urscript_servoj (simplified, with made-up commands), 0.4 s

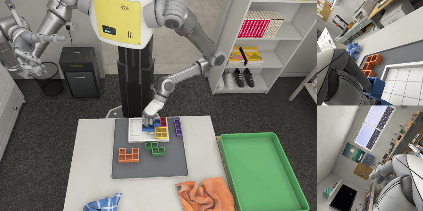R joints 43 28 -1 119 -114 55 -86, 557 -23 674, -2 99 14, 100 2 -4, 104, tips 9 -10 133, 25 112 135, 7 113 135, -11 113 131. L joints -23 44 -44 129 -27 -43 40, 343 220 81, 27 6 -96, -87 44 -21, 2, tips 16 -38 134, 17 -62 135, 7 -49 68, -11 -47 60. Torso joints 901. Base. Camera 976 371 1087, -61 -10 -79, -25 97 6
right: servoj([0.7470, 0.4903, -0.0180, 2.0706, -1.9916, 0.9534, -1.5048])
right: rq_move(0)
right: set_thumb([0.009, -0.010, 0.133])
right: set_index([0.025, 0.112, 0.135])
right: set_middle([0.007, 0.113, 0.135])
right: set_ring([-0.011, 0.113, 0.131])
left: servoj([-0.4065, 0.7624, -0.7713, 2.2553, -0.4627, -0.7510, 0.7012])
left: rq_move(250)
left: set_thumb([0.016, -0.038, 0.134])
left: set_index([0.017, -0.062, 0.135])
left: set_middle([0.007, -0.049, 0.068])
left: set_ring([-0.011, -0.047, 0.060])
set_torso([0.901])
set_base([0.000, 0.000, 0.0000])

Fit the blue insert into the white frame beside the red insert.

right: servoj([0.7473, 0.4895, -0.0195, 2.0662, -1.9919, 0.9520, -1.5074])
left: servoj([-0.5215, 0.7014, -0.7709, 2.2411, -0.5879, -0.7117, 0.7078])
left: rq_move(255)
left: set_thumb([0.016, -0.052, 0.129])
left: set_index([0.019, -0.048, 0.130])
set_base([0.000, 0.000, 0.0003])
